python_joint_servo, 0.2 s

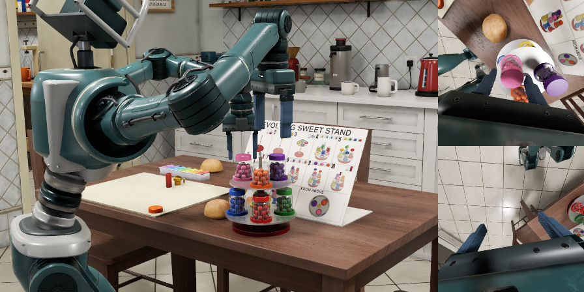R joints 132 76 -100 112 -67 114 -139, 339 -362 371, -1 0 -100, 0 100 0, 110. L joints 108 31 -110 93 105 -79 -56, 488 133 211, 1 0 -100, 91 -41 1, 59. Torso joints 363. Base. Camera -233 -1522 575, 36 92 -18, 93 -37 -2
right.servo_j([2.309, 1.323, -1.751, 1.963, -1.172, 1.995, -2.431])
right.gripper.move(0.110)
left.servo_j([1.891, 0.548, -1.914, 1.630, 1.831, -1.382, -0.981])
left.gripper.move(0.059)
torso.move(0.363)
base.move(0.000, 0.000, 0.000)

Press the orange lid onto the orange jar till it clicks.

right.servo_j([2.309, 1.324, -1.752, 1.965, -1.172, 1.994, -2.431])
left.servo_j([1.912, 0.560, -1.899, 1.637, 1.847, -1.410, -0.984])
